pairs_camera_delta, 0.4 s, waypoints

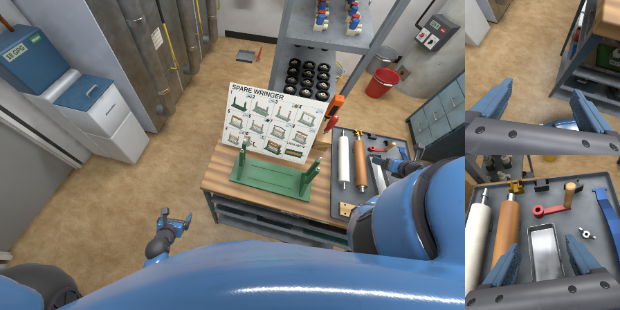R 682 28 858, 10 -19 98, 99 13 -8, 73. L -239 264 843, 2 -20 98, 99 14 1, 94. Base. Camera 1682, 0 -51 -86

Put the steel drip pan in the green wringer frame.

R: position x=-1 y=+9 z=+40 rotation rx=+0.0 ry=-0.3 rz=-0.5 | L: position x=+0 y=+0 z=+0 | base forward=+0 left=+0 turn_left=+0.0
